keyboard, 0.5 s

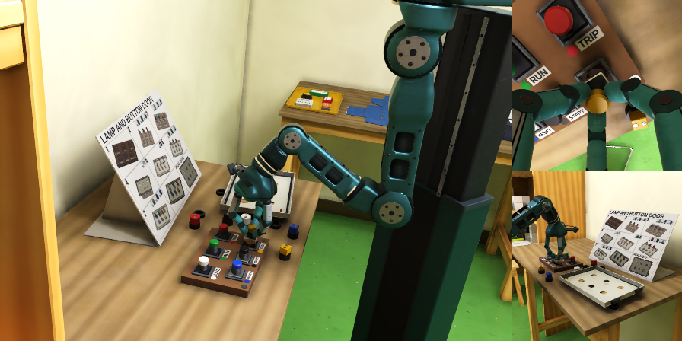R 48 628 1040, 0 100 1, 98 0 19, 16, tips 0 -16 152, 15 8 152, -14 8 152. Base. Camera 696, 4 42 91, 100 -9 0

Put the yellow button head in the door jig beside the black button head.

> f17 x15
